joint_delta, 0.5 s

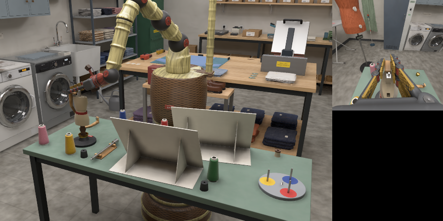R joints 20 50 -3 110 86 -63 150, 547 -446 307, -8 -91 -40, -100 5 9, 19. Torso joints 371. Base. Camera 1934 559 805, -89 -30 -35, -32 95 1

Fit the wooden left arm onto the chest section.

R502499505507481506511491 B500500500
